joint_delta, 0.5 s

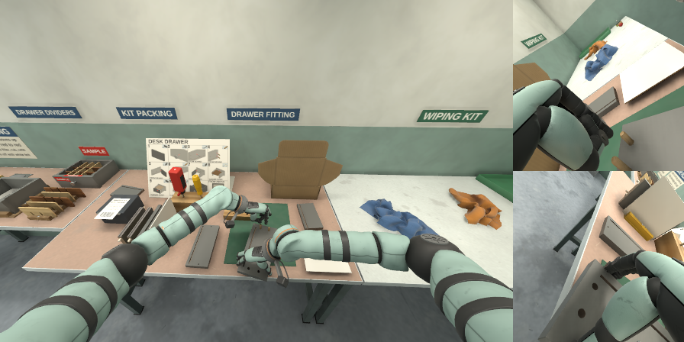R joints 63 36 -80 102 70 -48 21, 395 22 36, 0 0 -100, 27 96 0, 81, tips 14 -15 101, 18 94 102, 3 93 104. L joints 54 24 -45 67 110 -59 -33, 538 -17 88, -2 -33 -94, -25 91 -32, 0, tips 18 -37 68, 15 -40 104, 5 -36 63. Torso joints 289. Base. Camera 126 2 630, 81 3 -59, 3 -100 0

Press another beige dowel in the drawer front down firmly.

R499500500499500502498500t498523504i499478506m501488501 L491517517491528476475500t500500500i500500500m500500500 B500500500
